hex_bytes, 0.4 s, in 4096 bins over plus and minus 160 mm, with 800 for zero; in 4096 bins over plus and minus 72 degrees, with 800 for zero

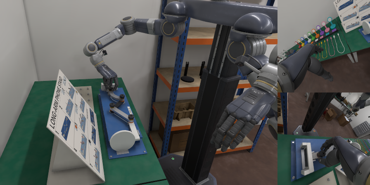R -130 519 1022, 0 100 0, 92 0 -40, 28, tips 15 25 125, 25 68 125, 7 68 125, -9 40 59, -22 40 53. L 269 334 421, 0 100 0, 87 0 50, 96, tips 15 12 123, 21 -106 124, 4 -106 125, -13 -107 122, -28 -104 102. Base. Camera 613, 3 47 88, 100 -6 0

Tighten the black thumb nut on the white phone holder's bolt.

8087FF7F88037FE2F7A4C8008008007F38187FE80180C8018017FD8388007F18467FD8067FF800800800000800800800800800800800800800800800800800800800800800800
